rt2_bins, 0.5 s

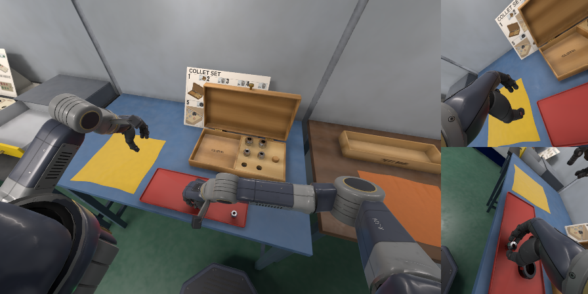R 332 170 36, 0 0 -100, 28 96 0, 21, tips 15 27 125, 24 63 126, 7 64 126, -10 40 66, -22 39 59. L 430 390 214, 0 0 -100, -99 -15 0, 47, tips 15 -16 124, 24 -78 126, 7 -78 125, -10 -40 66, -21 -39 59. Base. Head 14 49. Camera 109 21 646, 64 16 -75, 24 -97 0

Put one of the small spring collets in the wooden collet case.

0 129 128 148 128 128 128 244 129 138 125 127 124 126 128 124 125 128 128 124 129 128 125 128 128 128 128 128 128 129 128 128 128 128 128 128 128 128 128 128 128 128 128 128 128 128 128 128 128 128
